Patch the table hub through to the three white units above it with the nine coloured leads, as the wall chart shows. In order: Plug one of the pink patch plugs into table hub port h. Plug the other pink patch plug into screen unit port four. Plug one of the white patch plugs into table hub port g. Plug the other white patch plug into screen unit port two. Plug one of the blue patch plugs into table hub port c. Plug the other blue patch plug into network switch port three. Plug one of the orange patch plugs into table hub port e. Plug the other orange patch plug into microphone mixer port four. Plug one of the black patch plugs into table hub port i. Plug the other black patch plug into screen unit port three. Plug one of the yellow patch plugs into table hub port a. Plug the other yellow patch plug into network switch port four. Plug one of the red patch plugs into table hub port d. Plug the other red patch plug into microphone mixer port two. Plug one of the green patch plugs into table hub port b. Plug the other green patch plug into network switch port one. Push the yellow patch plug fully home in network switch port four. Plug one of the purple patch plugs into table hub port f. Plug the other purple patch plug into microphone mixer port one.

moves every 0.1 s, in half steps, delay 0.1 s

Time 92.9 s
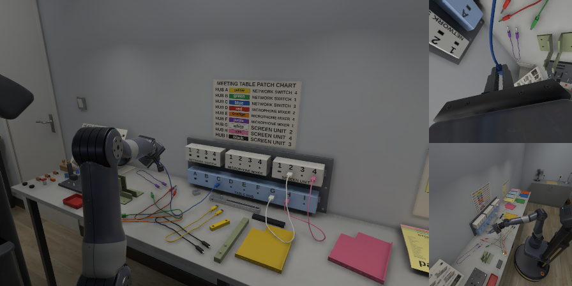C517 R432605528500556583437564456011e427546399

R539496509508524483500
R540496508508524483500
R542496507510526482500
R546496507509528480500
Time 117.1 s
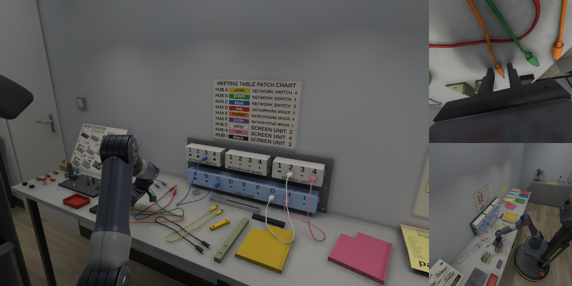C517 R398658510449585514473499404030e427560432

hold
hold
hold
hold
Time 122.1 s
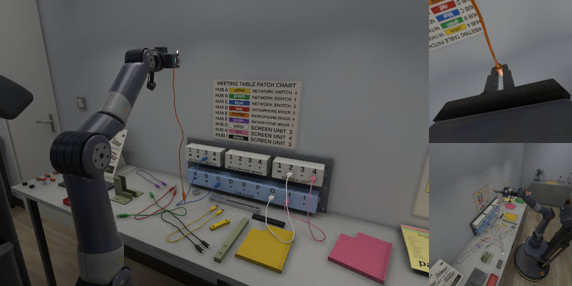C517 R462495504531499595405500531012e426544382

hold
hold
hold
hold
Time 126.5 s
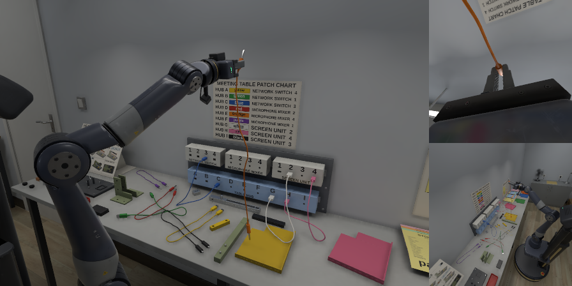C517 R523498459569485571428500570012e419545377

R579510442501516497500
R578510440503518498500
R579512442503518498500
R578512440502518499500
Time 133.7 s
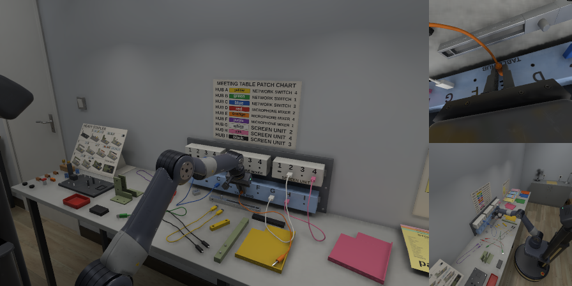C517 R532645525524586545412500548013e467573434

hold
hold
R499496498
R500496500500498500516
hold
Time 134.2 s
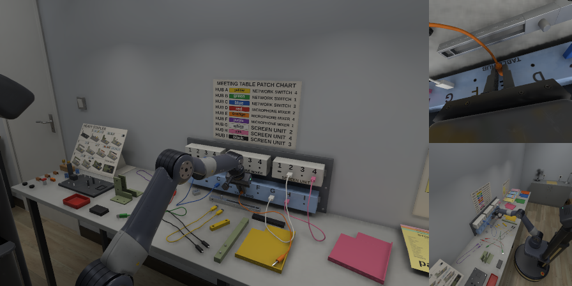C517 R532645525524586545412500548014e467573434

hold
hold
R498496497
R492478486
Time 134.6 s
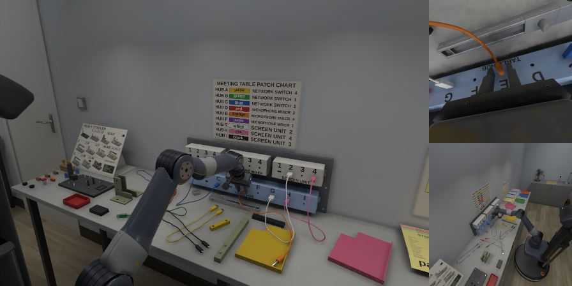C517 R532645525524586545412500547029e467573433

R483456473500494500500
R469448458500480500500
R456452447500466500500
R449456444500456500500
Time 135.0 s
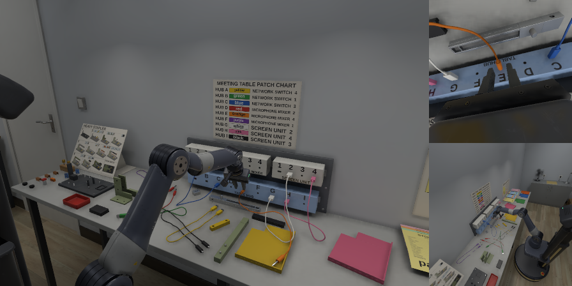C517 R525635517517586548406500534029e463564425

R447460444500450500500
R447466444500448500500
R448468445500448500500
R447474448500448500500
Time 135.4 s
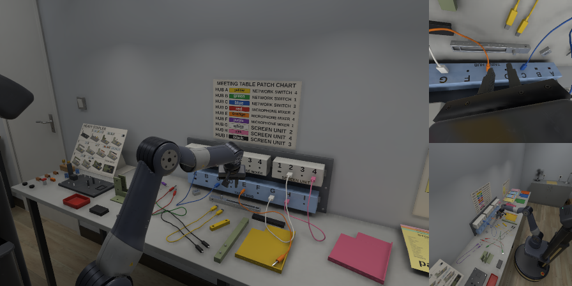C517 R515628506501586552400500501029e459558417

R450478449500448500500
R450480449498448501500
R452482449498448501500
R453484451500448500500
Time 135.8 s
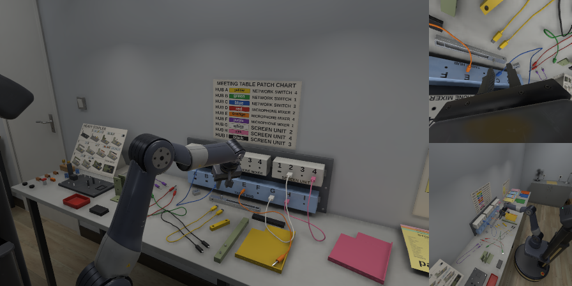C517 R504623495481586548407500463029e456554410

R453486451500450500500
R453488451498450501500
R455490453498448501500
R457490453500448500500
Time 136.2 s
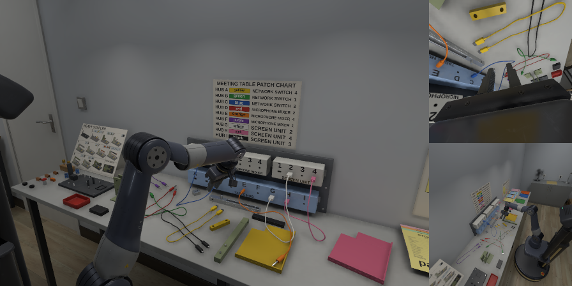C517 R493620484462585536432500427029e454552407

R457490453500450500500
R464492461498458501500
R472494470498468501500
R487498482500482500500
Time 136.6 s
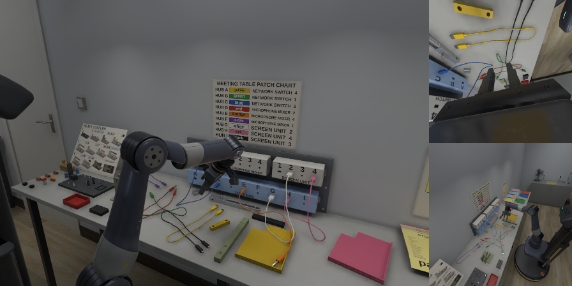C517 R485618476453585523456500410029e453552406

hold
R499500498
hold
hold
B500495500
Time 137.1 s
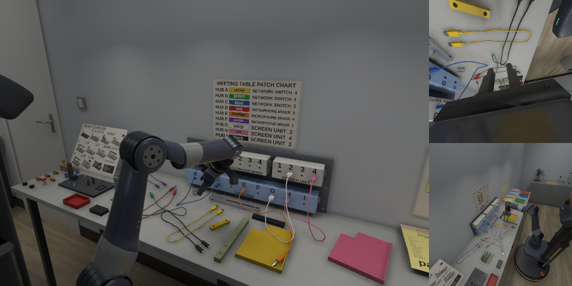C517 R484618475452585521460500408029e452552406

B500485500
B500474500
B500464500
B500455501
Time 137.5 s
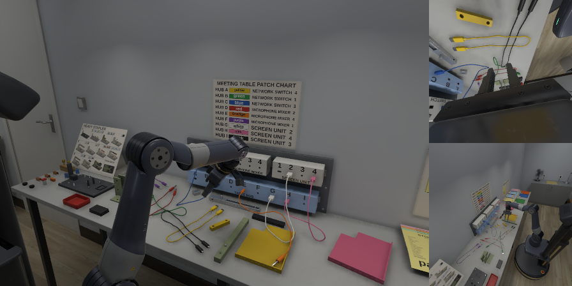C517 R491618471452585521460500408029e457552403

B500448501
B500442500
B501438500
B501434501
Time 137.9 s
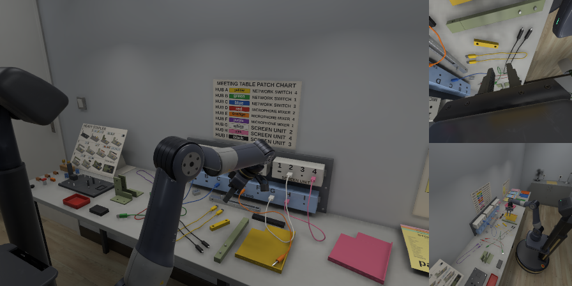C517 R512618460452585521460500408029e477552393

B500433501
B500434500
B500437500
B500441501
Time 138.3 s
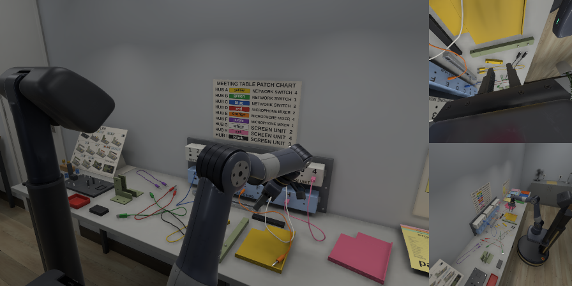C517 R541618445452585521461500408029e509552376

B500446501
B500453500
B500461500
B500471500
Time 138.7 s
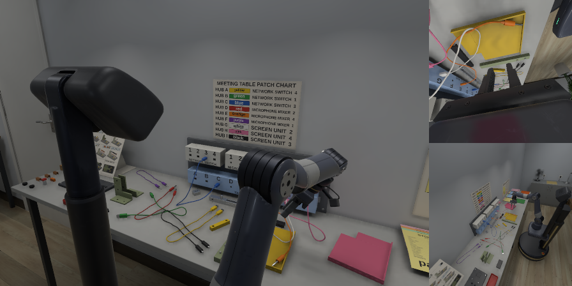C517 R558618436452585521461500408029e524552368

B500482500
B500492500
hold
hold
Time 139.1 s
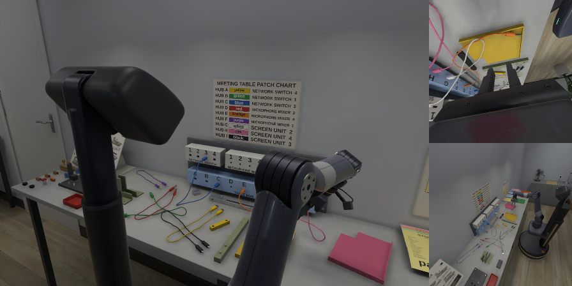C517 R564618433452585521461500408029e532552364

hold
hold
R491514494500480500500
R484528489500460500500
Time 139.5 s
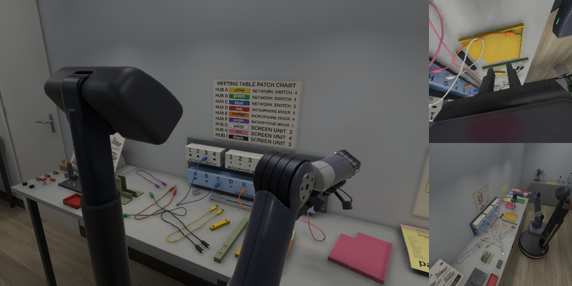C517 R563619433452585520462500407029e532552364

R483536487500452500500
R482536485500450500500
R482538485500448500500
R482538485500448500500
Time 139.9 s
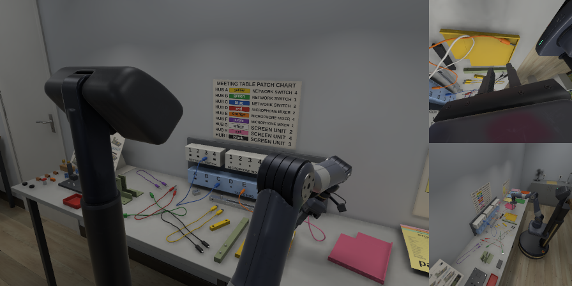C517 R559628430447585498503500400029e535555371

R483536484500448500500
R483536484498448501500
R484536486500448500500
R486536488500450500500
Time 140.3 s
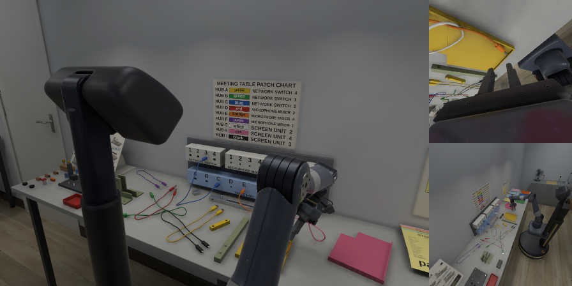C517 R555636427452585478542500409029e535558377

R488532488499456498500
R489526490499464498500
R494514494500478500500
R498504497
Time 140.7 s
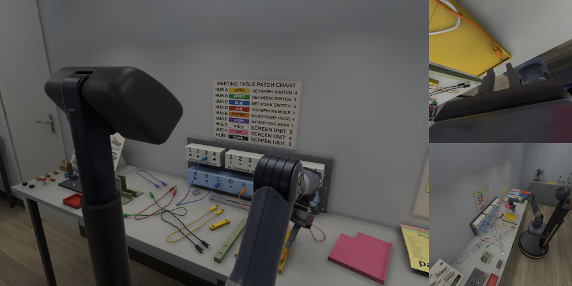C517 R553642426459585466565500424029e533559381

hold
hold
R500518496500500500493
R499538494
R497544495500498500500
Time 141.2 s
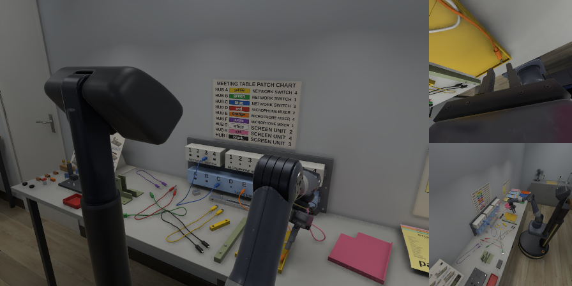C517 R553643425460585466565500424024e534559381

R498538497
R499528498
R500520500
R494510506
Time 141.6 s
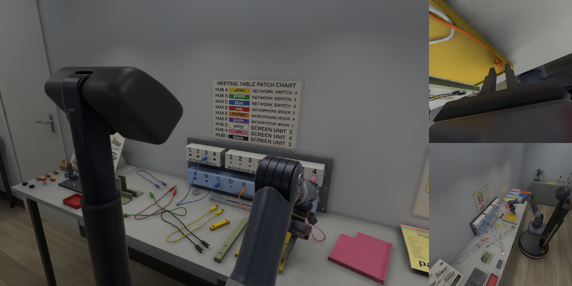C517 R552652425460585465566500424022e535561384

R487502513
R483500518
R484500517
R491506508
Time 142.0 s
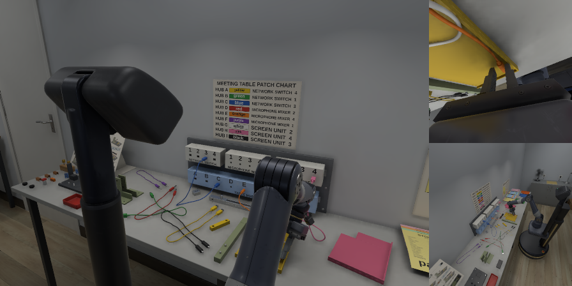C517 R550653427460585465566500425022e535562385

R497510499
R501508497
hold
hold
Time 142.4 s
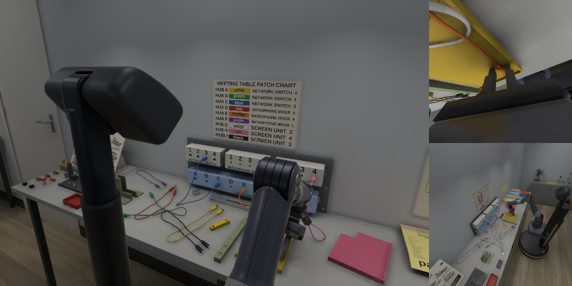C517 R549655429460585465566500424022e535563386

R499500498502500499479
hold
hold
hold
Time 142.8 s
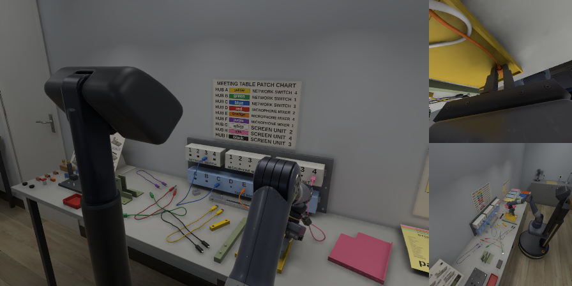C517 R549655429460585466566500424013e534563386

hold
hold
R504468502500504500500
R504436507500510500500
R497414511500516500500
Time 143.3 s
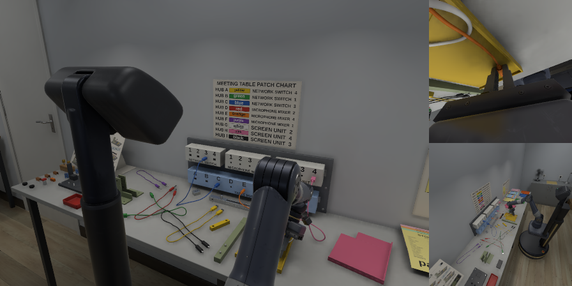C517 R550650429460585466564500423012e534561384

R488408514500522500500
R475414525501534502500
R466428532501544502500
R463448539499550503500
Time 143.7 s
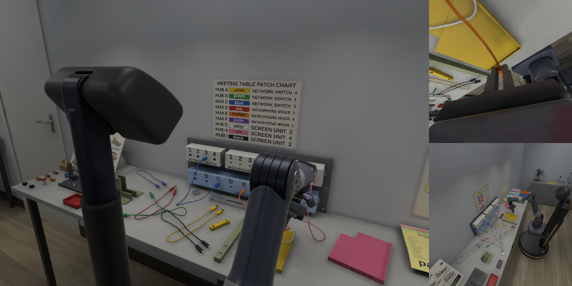C517 R547634433455585474550500413012e531558380

R465464542501554502500
R470480544501554502500
R475484543501552502500
R481486546500554500500
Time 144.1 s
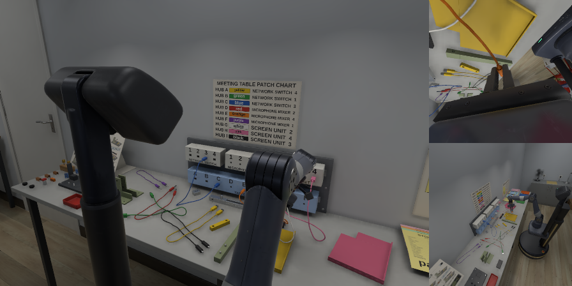C517 R540625442448585493513500401012e528555376

R486486546500554500500
R489488547501554502500
R491486550503554501500
R493486551502552499500
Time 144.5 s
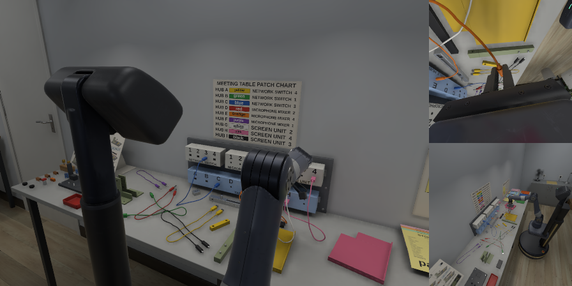C517 R536623454449585517468500405012e524553373

R495486550500552500500
R497486549500554500500
R497486549502554499500
R498488550503554501500
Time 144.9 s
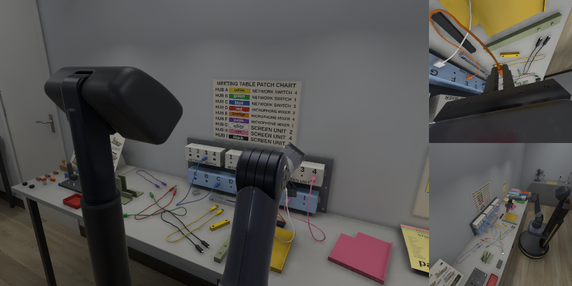C517 R535620464459585533437500422012e522552371

R500486549501554502500
R501486548501554502500
R501486548502554499500
R500486547500554500500
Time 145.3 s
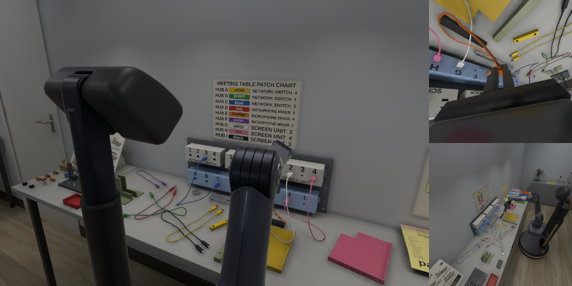C517 R535618477478585548409500458012e518551372

R502486546501552502500
R504488545501552502500
R504488545500554500500
R501486544500554500500
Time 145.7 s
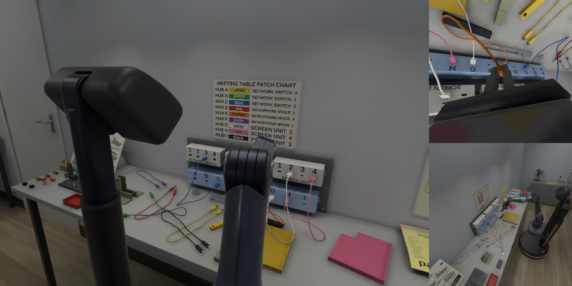C517 R536615486496585553400500492012e516552375

R501486544503554501500
R506488548503552501500
R512490554501548502500
R516496553500534500500
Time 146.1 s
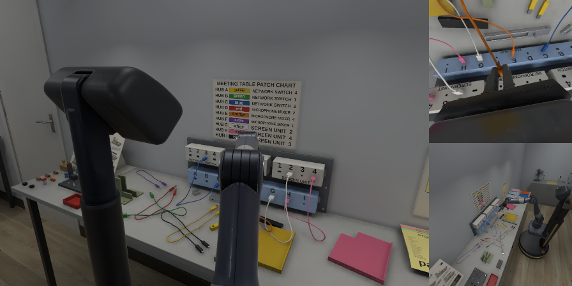C517 R537612498519585550407500536012e513558388

R520500544500518500500
R513500525
hold
hold
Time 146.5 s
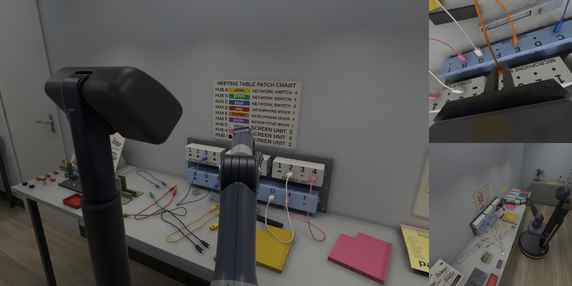C517 R540613507525585547412500547012e513564395

hold
hold
R506496499498500501500
R514494501
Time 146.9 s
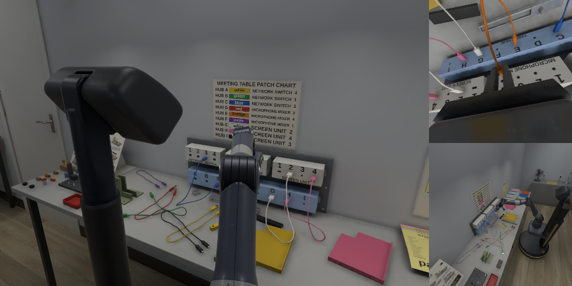C517 R540613506525585547412500547012e513563395

R516494500497500502500
R514494501497500502500
R511496503
R508500505
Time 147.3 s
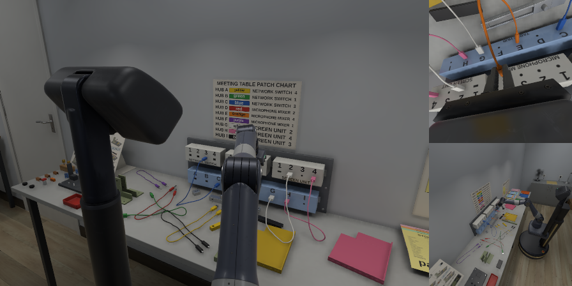C517 R543612507524586545412500547012e515566398

R506502506
R506502506
R505500504
R506498506
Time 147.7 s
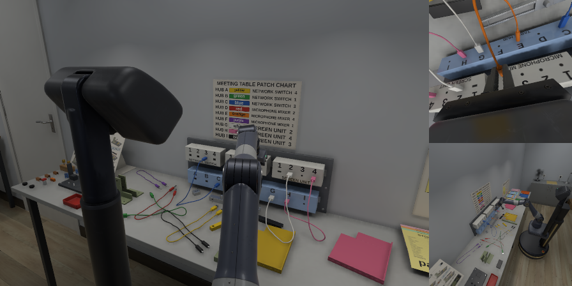C517 R544612509524586545412500547012e516567399

R507498512
R511496519
R514498522
R516498526
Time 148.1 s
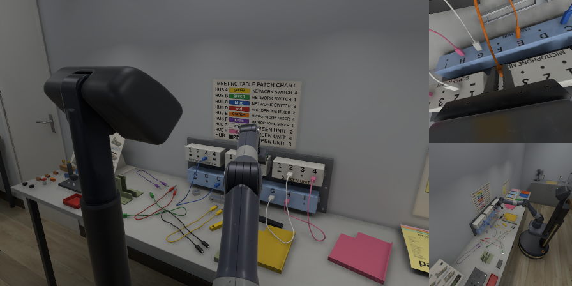C517 R546612512524587544412500547012e517572404

R515498528
R517498532
R512498523
R511498519
